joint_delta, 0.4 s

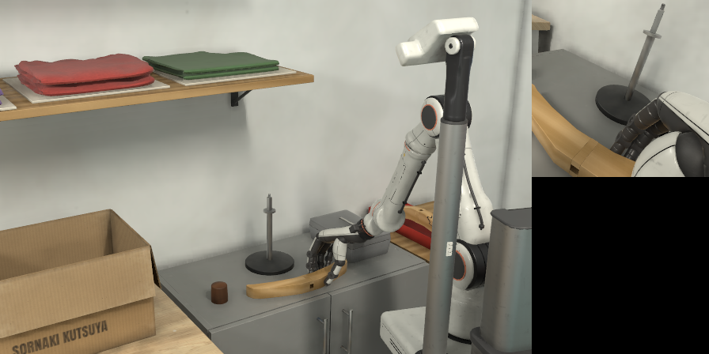R joints -10 20 132 104 35 -128, 536 231 30, -4 34 -94, 88 47 13, 39, tips 21 35 178, 30 95 179, 5 95 179, -18 94 174, -40 96 155. Torso joints 487. Base. Camera -1252 820 983, 92 -22 -32, -23 -97 -1

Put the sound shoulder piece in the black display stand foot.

R501498501498499503483t504538487i499483494m501493496r501495498l500499500 B500500500
